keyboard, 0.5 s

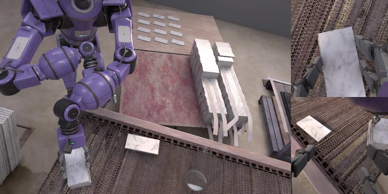R -77 808 672, 37 64 -67, -91 10 -40, 101. L -148 888 416, 13 92 -38, -95 0 -32, 76. Camera 942, 10 73 67, 99 -14 0

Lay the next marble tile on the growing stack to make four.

L> r1 z25
